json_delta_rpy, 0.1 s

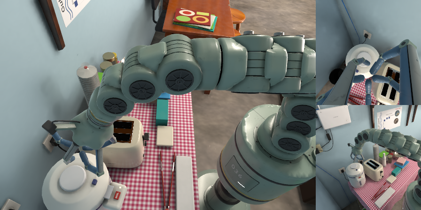R 629 -263 385, 46 -21 -86, -82 -47 -32, 9, tips 0 0 191, 15 -5 133, 9 13 133, -9 13 133, -15 -5 133. Camera 588 46 918, -37 -50 -78, -83 55 4

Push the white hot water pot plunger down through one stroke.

{"done": true}
